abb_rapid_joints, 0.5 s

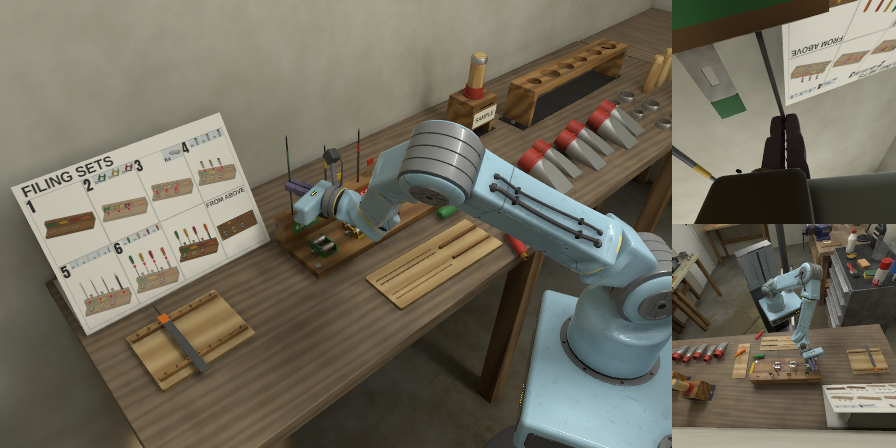R joints -26 54 -41 114 30 -78 -129, 714 -57 158, 99 -16 0, 16 99 -1, 3. Torso joints 479. Camera 260 765 819, 31 -71 -63, -92 -39 -1
MoveAbsJ [-26.3,53.9,-41.0,114.3,29.7,-78.2,-129.0], vmax, fine, tool0;
g_MoveTo 2.7;
Set_torso [478.6];

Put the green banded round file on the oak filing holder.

MoveAbsJ [-26.1,55.0,-40.6,114.2,30.7,-79.2,-128.5], vmax, fine, tool0;
g_MoveTo 0.0;
